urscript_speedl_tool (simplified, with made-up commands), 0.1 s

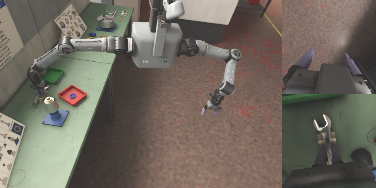R -699 1125 1025, 0 100 1, 99 0 -12, 19. L 625 1126 909, 0 100 0, -100 0 -9, 94. Base. Camera 2043, 6 72 69, 100 -8 0

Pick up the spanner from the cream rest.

right: speedl(in_tool([0.002, -0.001, -0.150, -0.05, -0.06, -0.08]), a=5)
right: rq_move(255)
left: speedl(in_tool([0.000, 0.000, 0.000, 0.00, 0.00, 0.00]), a=5)
left: rq_move(0)
set_base([0.000, 0.000, 0.00])
